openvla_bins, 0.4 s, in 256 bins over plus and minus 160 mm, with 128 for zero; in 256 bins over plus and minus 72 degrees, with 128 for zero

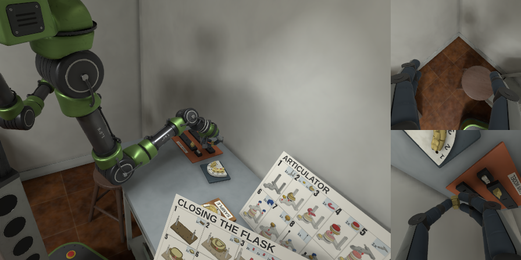R 80 59 1276, 20 48 85, -97 -4 25, 10, tips 0 -14 145, 12 13 147, -12 13 146. L -644 -163 1575, 4 34 94, 94 30 -14, 126, tips 0 75 145, 12 -74 147, -12 -74 147. Base. Camera 849, 9 -83 -56

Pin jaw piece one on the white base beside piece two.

138 148 107 110 150 175 0 128 128 128 128 128 128 128 128 128 128 128 128 128 128 128 255 128 128 128 128 128 128 128 128 128 128 128 128
